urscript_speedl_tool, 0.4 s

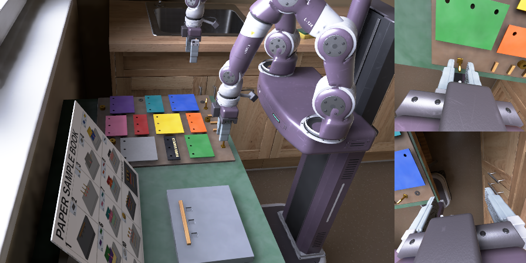R 27 615 1387, 0 100 0, -19 0 98, 94. L 141 692 953, 0 100 0, -19 0 98, 25. Base. Camera 1555, 5 59 81, 100 -8 0

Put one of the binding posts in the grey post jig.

speedl(in_tool([0.000, 0.000, 0.000, 0.00, 0.00, 0.00]), a=5) # right
rq_move(0) # right
speedl(in_tool([0.002, 0.001, 0.040, 0.01, 0.01, 0.01]), a=5) # left
rq_move(188) # left
set_base([0.000, 0.000, 0.000])
